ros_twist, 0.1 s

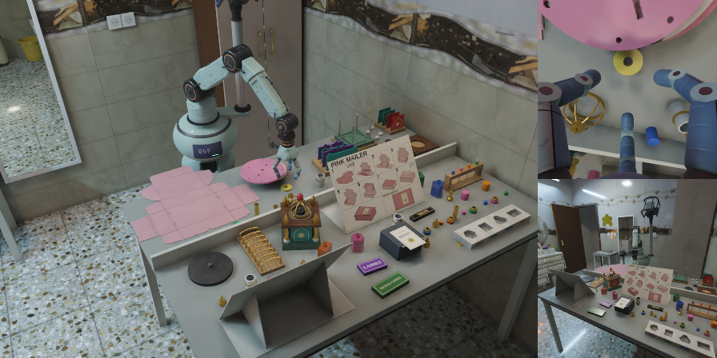R 439 339 92, -1 0 -100, -14 99 0, 70, tips 0 -43 147, 37 21 146, -37 21 146. Base. Camera 2195 -18 1271, -82 13 -56, 18 98 -4

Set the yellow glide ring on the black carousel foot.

twist: {linear: {x: -0.005, y: 0.004, z: -0.098}, angular: {x: 0.00, y: 0.00, z: 0.00}}
gripper: {position: 0.070}
thumb: {thumb_x: 0.000, thumb_y: 0.000, thumb_z: 0.000}
index: {index_x: 0.000, index_y: 0.000, index_z: 0.000}
middle: {middle_x: 0.000, middle_y: 0.000, middle_z: 0.000}
cmd_vel: {linear: {x: 0.000, y: 0.000}, angular: {z: 0.00}}
